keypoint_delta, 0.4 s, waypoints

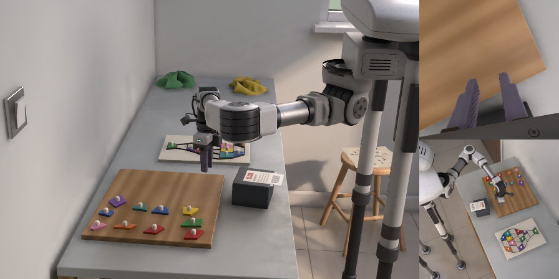R 3 770 1654, 0 100 0, 40 0 92, 26. Base. Camera 851, 1 38 92, 100 -2 0

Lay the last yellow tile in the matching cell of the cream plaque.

R463502363483501511516501487 B500500500
